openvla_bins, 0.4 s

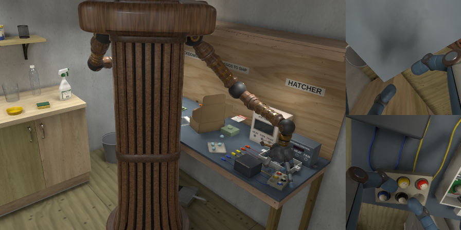R 582 318 1652, -3 91 42, 99 -4 16, 32, tips 0 -26 163, 146 0 157, 0 25 162, -146 0 157. L -282 -217 2457, -3 91 42, 78 28 -56, 46, tips 0 32 163, 144 0 159, 0 -33 163, -146 0 157. Base. Camera 1858, 3 -91 -42

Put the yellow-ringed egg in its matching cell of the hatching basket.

128 132 130 128 127 128 41 128 128 128 128 128 128 128 128 128 128 128 128 128 128 128 128 128 128 60 128 128 128 128 128 128 128 128 128 128 128 128 128 128 128
